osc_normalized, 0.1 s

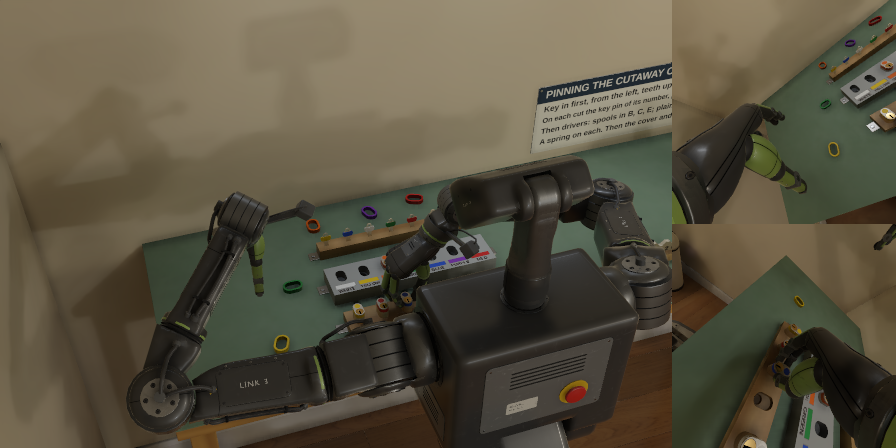R 369 47 847, 0 0 -100, -1 100 0, 14, tips 15 33 124, 23 63 125, 6 63 125, -10 40 59, -21 40 54. L 351 349 1030, 0 0 -100, -100 0 0, 96, tips 15 12 123, 24 -105 124, 6 -106 125, -10 -40 66, -21 -39 59. Base. Camera -745 488 1998, 75 -20 -63, -29 -96 -4

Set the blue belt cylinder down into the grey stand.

[0.011, -0.001, 0.088, 0.000, 0.000, 0.000, 1.00, 0.000, 0.000, 0.000, 0.000, 0.000, 0.000, 0.000, 0.000, 0.000, 0.000, 0.000, 0.000, 0.000, 0.000, 0.000, 0.002, -0.001, 0.000, 0.000, 0.000, 0.000, -1.00, 0.000, 0.000, 0.000, 0.000, 0.000, 0.000, 0.000, 0.000, 0.000, 0.000, 0.000, 0.000, 0.000, 0.000, 0.000, 0.000, 0.000, 0.000]
